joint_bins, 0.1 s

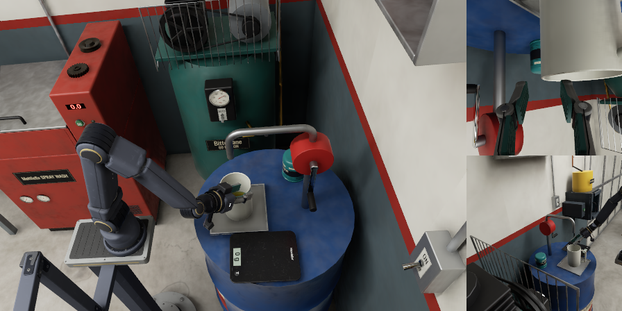R joints 17 12 9 141 -78 -42 33, 485 101 178, 55 60 -57, -74 68 1, 40. Camera 535 -539 1073, -6 66 -75, 100 -1 -9

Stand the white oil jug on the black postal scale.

124 138 129 126 140 129 116 84
